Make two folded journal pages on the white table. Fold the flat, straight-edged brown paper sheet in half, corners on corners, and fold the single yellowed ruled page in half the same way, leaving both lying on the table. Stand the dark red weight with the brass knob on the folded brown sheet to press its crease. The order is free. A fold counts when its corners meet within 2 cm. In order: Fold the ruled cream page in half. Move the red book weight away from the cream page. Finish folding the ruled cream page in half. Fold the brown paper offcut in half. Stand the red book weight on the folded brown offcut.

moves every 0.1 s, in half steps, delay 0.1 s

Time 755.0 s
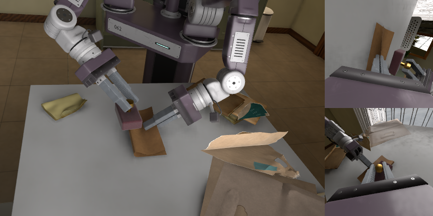C537 R496618399574558465457500410027e456565485 L506639403421558478444418485001e557542447

hold
R502496502500502498500
R506504501500506498500
R508512501500510498500
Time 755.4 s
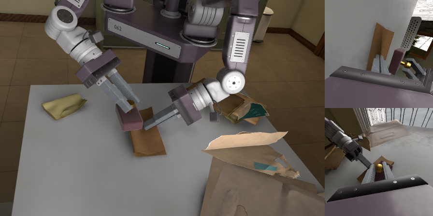C537 R496618399574557464456500410027e457565485 L506639403421558478444418485001e557542447

R506518501498510500500
R503522504500506500500
R499524504
R494524503
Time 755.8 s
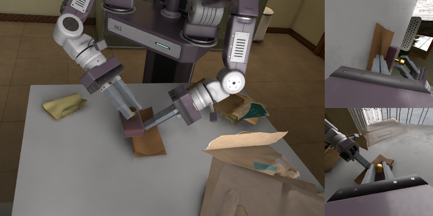C537 R498624398571558460451500413027e458562485 L506639403421558478444418485001e557542447

R494522501
R494526503
R501528504
R501510504 L500504502
